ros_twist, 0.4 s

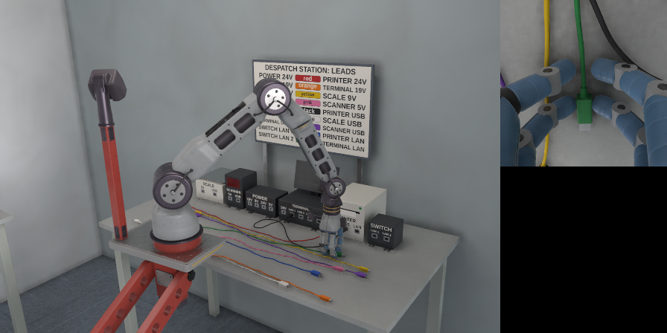R 629 -395 815, -1 0 -100, 100 4 -1, 12, tips 18 -14 146, 18 15 146, -18 15 146, -18 -15 147. Base. Camera -838 -1025 1661, 79 52 -31, 54 -84 -4

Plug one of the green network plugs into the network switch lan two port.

twist: {linear: {x: 0.000, y: 0.000, z: 0.000}, angular: {x: 0.00, y: 0.00, z: 0.00}}
gripper: {position: 0.000}
thumb: {thumb_x: 0.000, thumb_y: 0.022, thumb_z: -0.010}
index: {index_x: 0.000, index_y: -0.030, index_z: -0.012}
middle: {middle_x: 0.000, middle_y: -0.029, middle_z: -0.014}
ring: {ring_x: 0.000, ring_y: 0.029, ring_z: -0.014}
cmd_vel: {linear: {x: 0.000, y: 0.000}, angular: {z: 0.000}}
